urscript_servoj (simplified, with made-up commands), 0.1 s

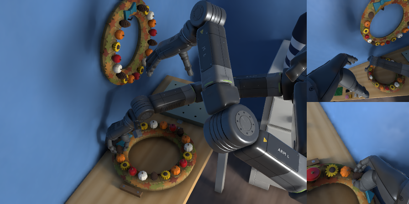R joints 83 6 -69 49 49 -60 27, 716 -23 65, 0 0 -100, 97 26 0, 22, tips 15 27 124, 24 62 126, 6 64 125, -10 43 56, -22 42 51. L joints 137 9 -79 71 88 -102 62, 500 -12 481, 0 0 -100, -100 0 0, 96, tips 15 12 123, 21 -106 124, 4 -106 125, -13 -107 122, -28 -104 102. Torso joints 195. Base. Camera 315 853 1139, 21 -72 -66, -97 -23 -5
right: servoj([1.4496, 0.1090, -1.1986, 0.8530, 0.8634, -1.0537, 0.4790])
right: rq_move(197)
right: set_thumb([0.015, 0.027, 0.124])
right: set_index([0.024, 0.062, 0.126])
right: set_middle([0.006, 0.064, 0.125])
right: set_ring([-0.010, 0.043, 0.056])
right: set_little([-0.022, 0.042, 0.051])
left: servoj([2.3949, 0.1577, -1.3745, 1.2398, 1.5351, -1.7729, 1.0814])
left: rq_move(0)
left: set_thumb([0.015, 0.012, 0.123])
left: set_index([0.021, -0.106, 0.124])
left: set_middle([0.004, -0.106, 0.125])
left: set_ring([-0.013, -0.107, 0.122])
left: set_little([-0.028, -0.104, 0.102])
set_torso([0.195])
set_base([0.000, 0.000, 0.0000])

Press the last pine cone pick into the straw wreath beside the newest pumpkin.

right: servoj([1.4478, 0.1096, -1.1997, 0.8547, 0.8631, -1.0545, 0.4802])
right: rq_move(190)
right: set_thumb([0.015, 0.024, 0.124])
right: set_index([0.024, 0.063, 0.126])
right: set_middle([0.006, 0.067, 0.125])
right: set_ring([-0.010, 0.042, 0.056])
right: set_little([-0.021, 0.042, 0.051])
set_base([0.000, 0.000, 0.0001])
